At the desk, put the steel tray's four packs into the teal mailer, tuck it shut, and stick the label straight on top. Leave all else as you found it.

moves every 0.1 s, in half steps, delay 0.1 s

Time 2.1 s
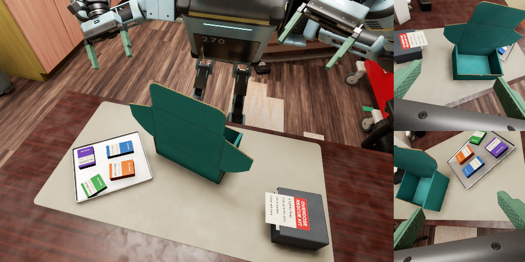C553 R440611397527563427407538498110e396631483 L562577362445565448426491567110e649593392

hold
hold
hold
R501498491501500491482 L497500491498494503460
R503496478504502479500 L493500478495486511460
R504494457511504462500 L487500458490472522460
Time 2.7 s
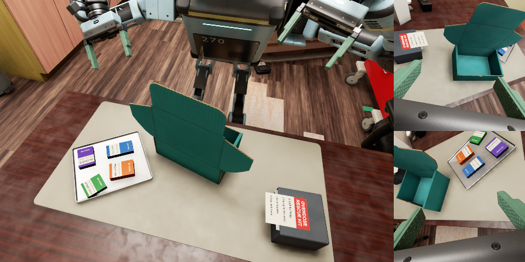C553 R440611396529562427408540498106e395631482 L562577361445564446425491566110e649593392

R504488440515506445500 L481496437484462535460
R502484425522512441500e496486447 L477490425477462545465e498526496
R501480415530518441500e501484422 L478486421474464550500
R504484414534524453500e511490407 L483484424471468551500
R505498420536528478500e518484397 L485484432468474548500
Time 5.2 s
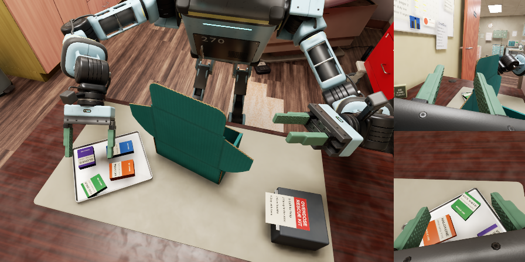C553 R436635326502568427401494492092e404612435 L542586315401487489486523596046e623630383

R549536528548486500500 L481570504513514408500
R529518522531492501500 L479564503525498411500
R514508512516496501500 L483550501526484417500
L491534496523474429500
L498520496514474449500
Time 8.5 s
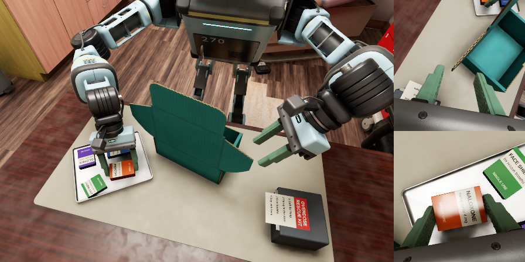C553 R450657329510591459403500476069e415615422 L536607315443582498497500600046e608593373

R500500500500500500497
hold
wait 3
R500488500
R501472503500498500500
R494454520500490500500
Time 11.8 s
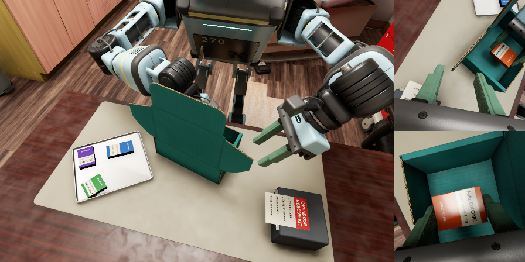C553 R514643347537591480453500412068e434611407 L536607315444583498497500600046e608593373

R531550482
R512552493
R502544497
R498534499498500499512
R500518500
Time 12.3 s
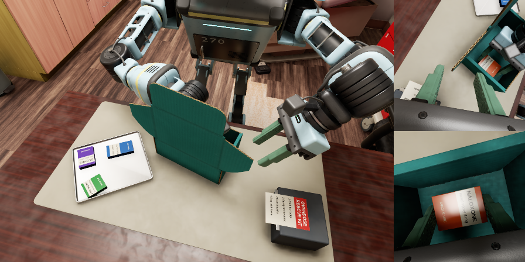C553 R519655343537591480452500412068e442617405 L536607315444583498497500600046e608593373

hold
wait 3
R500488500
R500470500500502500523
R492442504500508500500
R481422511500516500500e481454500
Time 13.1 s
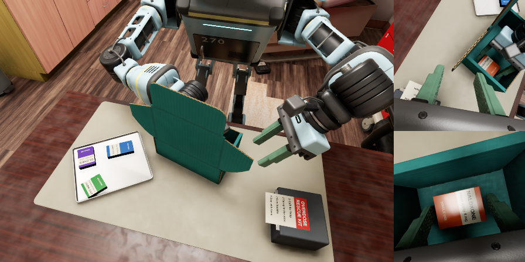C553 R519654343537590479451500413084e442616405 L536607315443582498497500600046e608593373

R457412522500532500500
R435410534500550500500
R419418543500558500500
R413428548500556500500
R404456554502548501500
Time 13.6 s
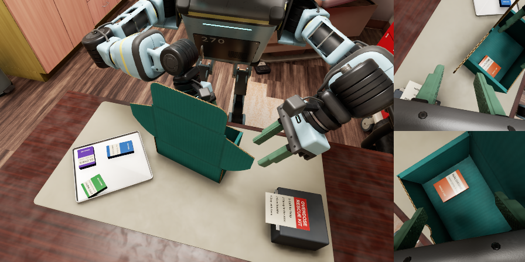C553 R506632350528590467424500435102e429604409 L536607315443582498497500600046e608593373

R398486560502538501500
R397520559501526498500
R398544553501516498500
R395556529502510501500e431522586
R395554500502506501500
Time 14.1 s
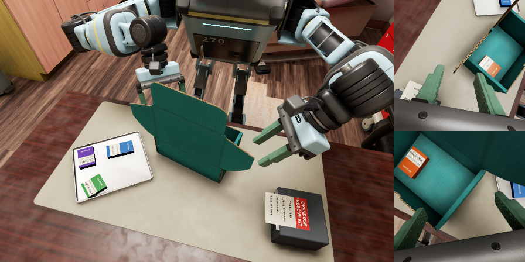C553 R479630366517590460407500462102e408605427 L536607315443582498497500600046e608593373

R397546468502506501500
R400538444500506500500
R414530434500504500500
R429524437500504500500
R455514451
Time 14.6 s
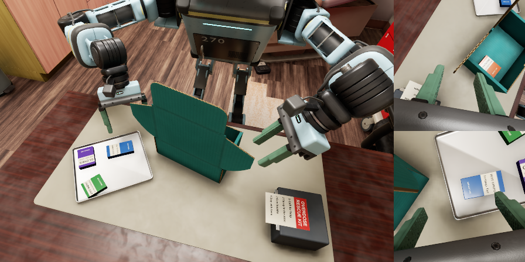C553 R451642356514591460405501467102e400609440 L536607315444582498497500600046e608593373

R474506471499502502500
R488502485
hold
hold
hold
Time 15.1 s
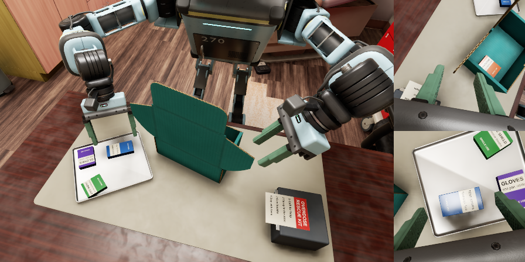C553 R444644349513591460405500469102e402610438 L536607315444582498497500600046e608593373

R501512498500500500497
R501526496500500500496
R502544494
R502552494500500500497
R502546494e502512501
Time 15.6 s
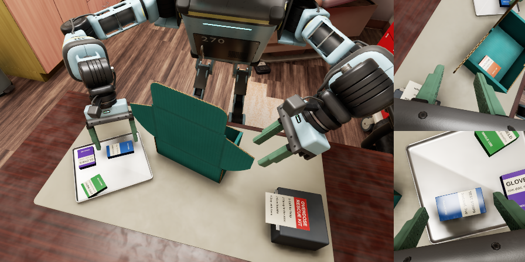C553 R445651348513591460405500469095e402612438 L536607315444582498497500600046e608593373

R501532496500500500497
R501516498
R500506500500500500497
hold
R500502500500500500497
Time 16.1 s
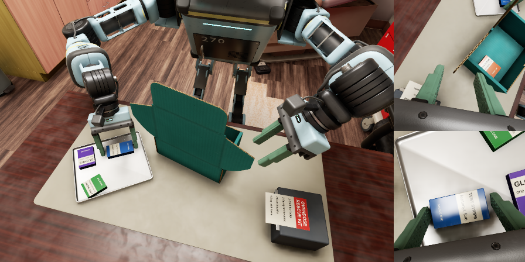C553 R445657347513591460405500469089e403614438 L536607315443582498497500600046e608593373

hold
R500502500500500500497
hold
R500502500500500500497
hold
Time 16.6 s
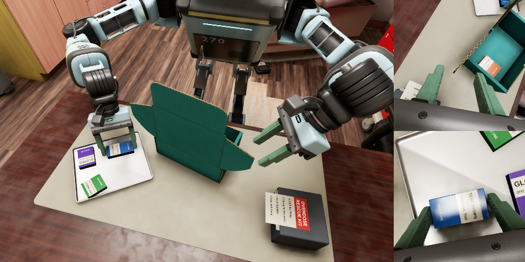C553 R445657347513591460405500469081e403614438 L536607315443582498497500600046e608593373

R500502500500500500497
hold
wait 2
R500490500
R503474502
R516452513500496500500
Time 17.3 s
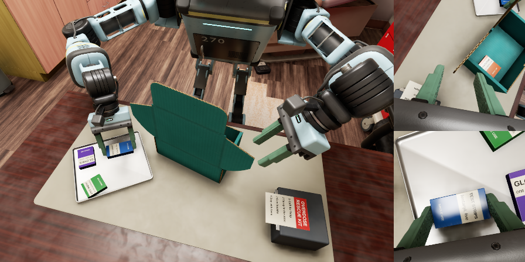C553 R445656347513591460405500469079e403614438 L536607315444582498497500600046e608593373

R528434530500492500500
R540422545500488500500
R552418556500486500500
R559418560500484500500
R564420559502480501500e500464493
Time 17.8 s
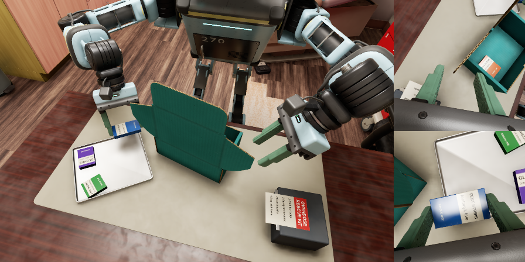C553 R454638357516590461408500461079e401608439 L536607315443582498497500600046e608593373

R578432549503474499500e510466478
R594452536501468498500
R605488507500464500500
R605524478500460500500
R597552459501462498500
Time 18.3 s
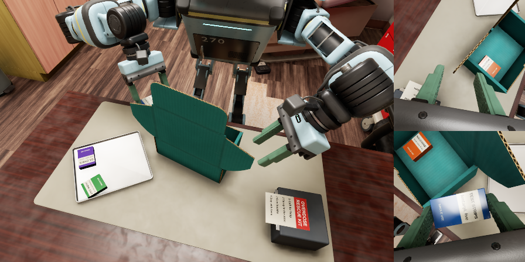C553 R476624367526591466421499439079e406602430 L536607315444582498497500600046e608593373

R585564451501466498500
R577566448500468500500
R571566451500470500500
R554562461498478499500
R538560472498484499500
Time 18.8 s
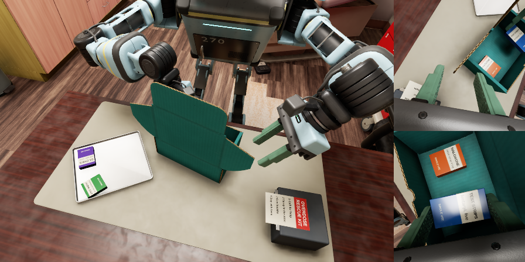C553 R500640355535591478445501416079e423610414 L536607315444583498497500600046e608593373

R520556484
R507554493500496500500
R501544496
R500532500499500502511
R500516500
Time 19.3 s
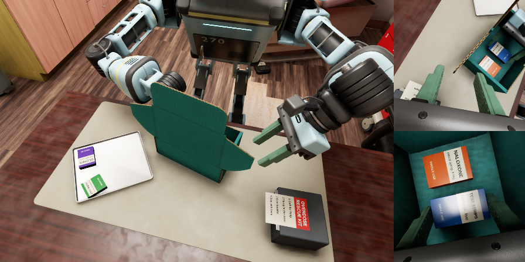C553 R505655350537591481453501412079e428618412 L536607315444583498497500600046e608593373

hold
hold
hold
hold
R500488500
R499472502501500498488e497482498
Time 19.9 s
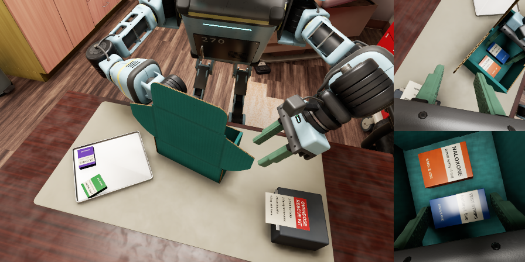C553 R505657350537591480452500412090e428619412 L536607315443582498497500600046e608593373

R492448504e487468501
R480430513500502500500
R455426528499506502500
R431432543500508500500
R418436551500510500500
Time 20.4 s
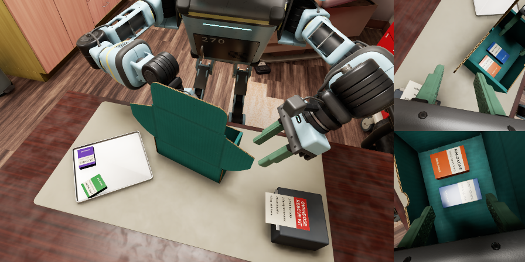C553 R498641355536591479450500414078e423611414 L536607315443582498497500600046e608593373

R415440552500510500500
R415440549500510500500
R411444544501510498500
R402452524503512499500
R395466500502514501500
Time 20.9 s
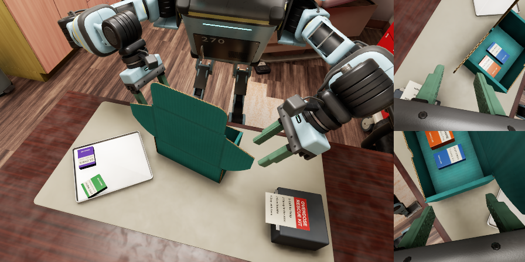C553 R474624368535590475441500419078e406604431 L536607315443582498497500600046e608593373

R399488467500516500500
R412512437500514500500
R426530415502512501500e512502482
R442542407500512500500
R451546403499512502500
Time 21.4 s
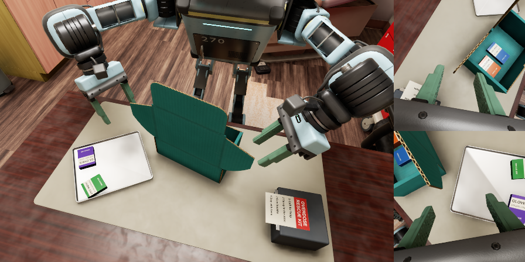C553 R451624356531591472432501427078e402603436 L536607315444582498497500600046e608593373

R457550402499510502500
R460550401499508502500
R460552401499510502500
R465544412499510502500
R473538425499508502500
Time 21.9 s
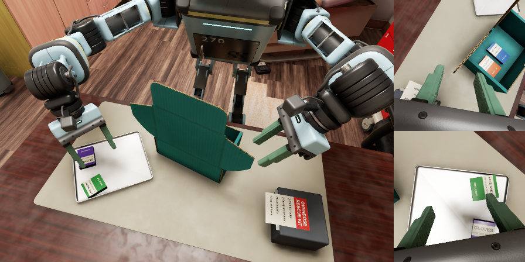C553 R437639327528591469425501434078e414605421 L536607315444583498497500600046e608593373

R480528446
R489518466499502502500
R495506482497502501500
hold
hold
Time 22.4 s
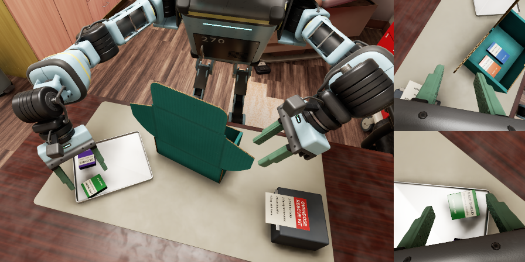C553 R433644317527591467423500437078e427604411 L536607315444582498497500600046e608593373

hold
R501512498500500500497
R498526499500502500496
R498542499
R497550498500502500497
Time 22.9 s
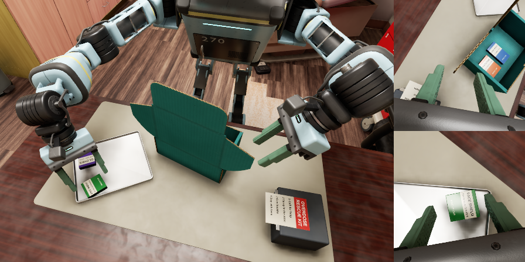C553 R433648317527590467422500437074e427605411 L536607315443582498497500600046e608593373

R499544497
R501530498500500500497
R500516500
R498504499500500500497
hold
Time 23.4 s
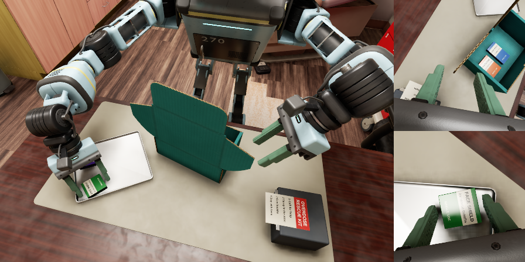C553 R433656316527591467422500438065e427610411 L536607315444582498497500600046e608593373

R500500500500500500497
hold
R499500502500500500497
hold
R500500500500500500497
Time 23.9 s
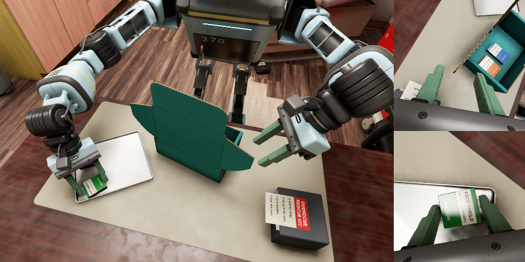C553 R433656316527591467422500438059e427610411 L536607315443582498497500600046e608593373

hold
R500500500500500500497
hold
R500500500
hold
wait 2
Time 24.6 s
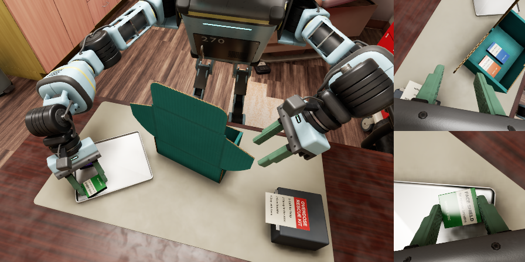C553 R433656316527591467422500438054e427610411 L536607315443582498497500600046e608593373

R500486500
R500474500
R500468500
R500472500
R500484500
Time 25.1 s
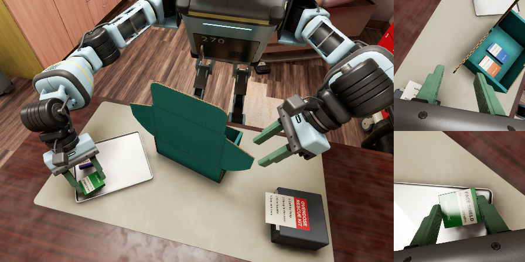C553 R433652316526590467422500438054e427607411 L536607315443582498497500600046e608593373

hold
hold
R508496510
R515490524500498500500
R522482546500496500500
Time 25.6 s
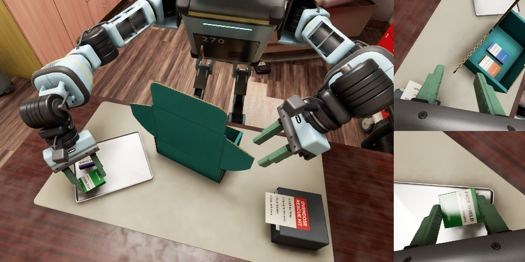C553 R434649318527591467422500438054e426607412 L536607315443582498497500600046e608593373

R532474564500496500500
R541468580500494500500
R548464591500494500500
R550464598501492498500
R552462599503492499500
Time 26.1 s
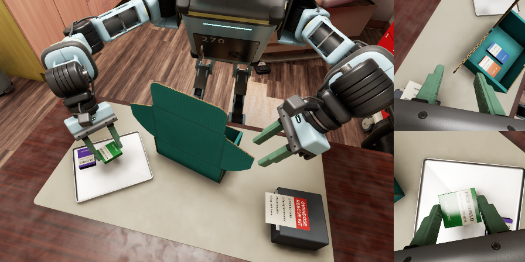C553 R445641338528590467425499434054e410609426 L536607315443582498497500600046e608593373

R555462598503492499500e465484546
R561462596501490498500
R574466587501488498500
R586470576500488500500
R604482549503486499500
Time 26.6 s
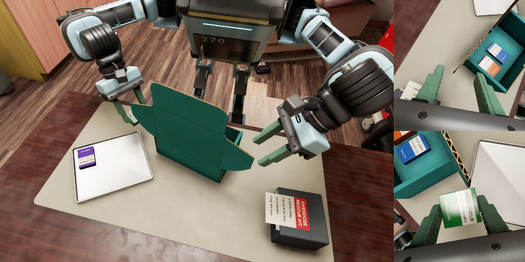C553 R462631364530590470431499428054e401606438 L536607315443582498497500600046e608593373

R615494521503484499500
R616506488501484498500
R609514462500486500500e565502423
R603522446500486500500e578502422
R598526438500486500500e582506430
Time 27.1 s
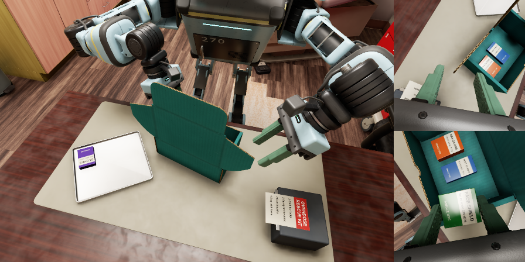C553 R492632363534591475442500419054e413606422 L536607315444583498497500600046e608593373

R593528435500488500500
R592528434498488499500
R577532445498490499500
R559538458498492499500
R535544473
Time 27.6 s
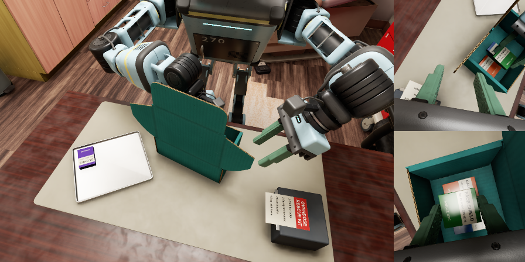C553 R516640347537591480451500413054e436608406 L536607315444583498497500600046e608593373

R516550487500498500500
R504546493
R501536498498500499512
R500522500
hold
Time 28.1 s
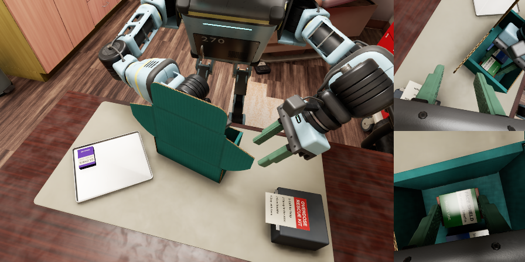C553 R520652344537591480452500412064e442614404 L536607315444582498497500600046e608593373

R500500500
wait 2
R500486500
R499470502
R487450508502504501500
R467436517503510502500
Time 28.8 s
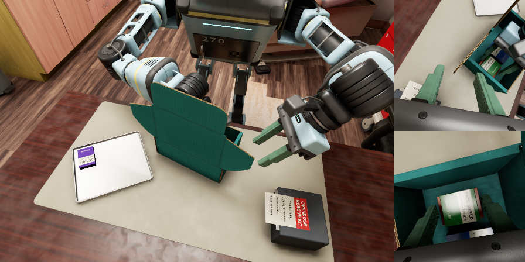C553 R520649344537590480452500412066e441613404 L536607315443582498497500600046e608593373

R436444535505516503500
R408462549504524505500
R396470556506528506500
R393474556508528506500
R393478554508528506500
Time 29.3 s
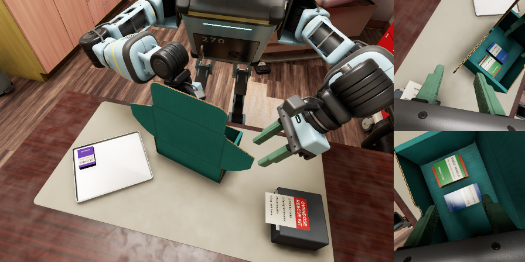C553 R500636354530593477437501422066e426606412 L536607315443582498497500600046e608593373

R389480549508528506500e427480564
R381486534508526506500
R378494518507526504500
R379504499506524506500
R381512481506522506500
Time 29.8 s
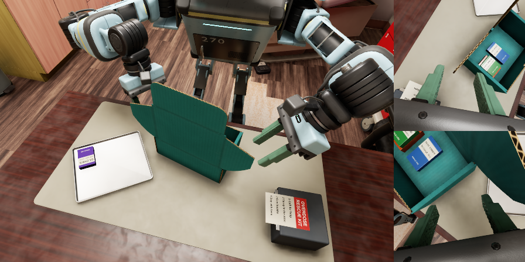C553 R469631365520595476419502441066e407603429 L536607315443582498497500600046e608593373

R386520463507522504500
R392526450505518503500
R398532440504514505500
R404534434502514504500
R418532436501512503500
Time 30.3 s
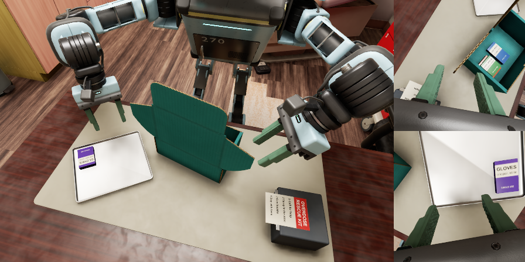C553 R438637354512597479410501457066e403604434 L536607315444582498497500600046e608593373

R431528445501508503500
R451520458501506503500
R472512474
R487506487499502502500
hold
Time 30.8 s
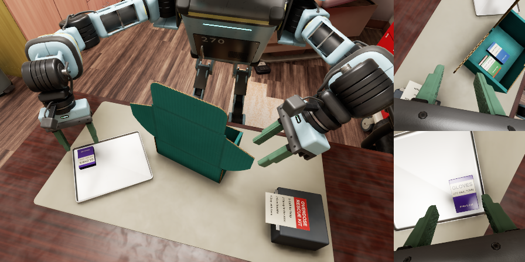C553 R421643342509597479407501463066e408605428 L536607315444583498497500600046e608593373

hold
hold
R501512498500500500497
R502526497500500500496e500502500
R502540494
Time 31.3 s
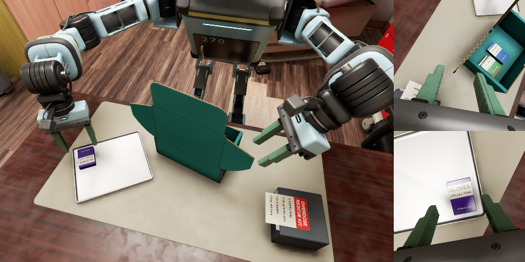C553 R421644341508597479407500464063e408605428 L536607315443582498497500600046e608593373

R501548491500500500497
R504544493
R502532497500498500497
R501514498
R500504500500500500497
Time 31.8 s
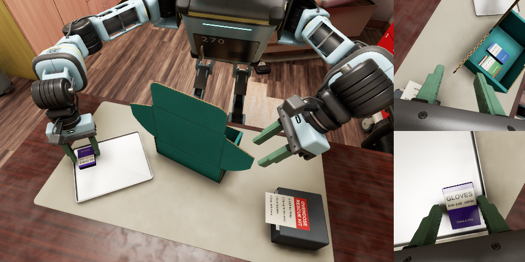C553 R422655340509597479407500463056e409609427 L536607315444582498497500600046e608593373

R500500500
R500500500500500500497
hold
R500500500500500500497
hold
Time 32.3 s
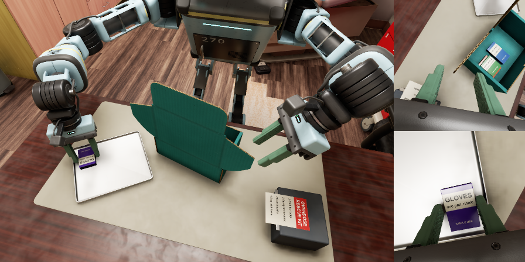C553 R422656339509597479407500463050e409609427 L536607315443582498497500600046e608593373

R500500500500500500497
hold
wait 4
R500488500
R500476500
R500468500
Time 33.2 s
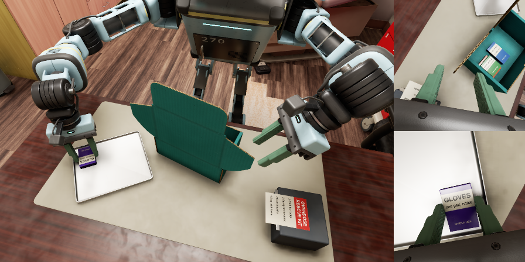C553 R422654339509597479407500463045e409609427 L536607315444582498497500600046e608593373

R500470500
R500482500
hold
hold
R510494507500498500500
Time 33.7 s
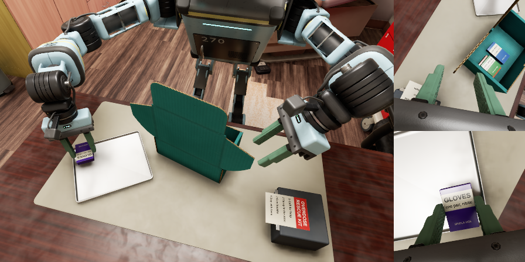C553 R422649340509597479407500463045e409606427 L536607315443582498497500600046e608593373

R522486514500496500500
R541472529499492502500
R557462545500486500500
R571452556500482500500
R578446563500482500500
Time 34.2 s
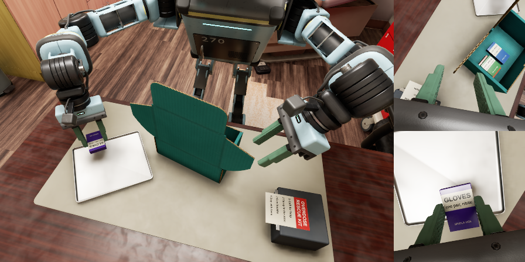C553 R432642347510597480410500456045e406605430 L536607315443582498497500600046e608593373

R583442567501480498500
R585442568501480498500
R588444566503480499500
R592450561503478499500
R600456552500476500500
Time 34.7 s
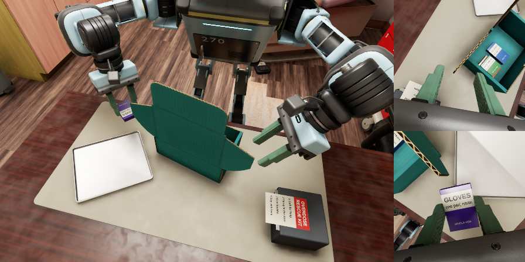C553 R455627365513597482420500440045e404601433 L536607315443582498497500600046e608593373

R608466540500474500500e532480459
R613488514503472499500e545484446
R613514488503472499500
R600536461501476498500
R585552441501478498500
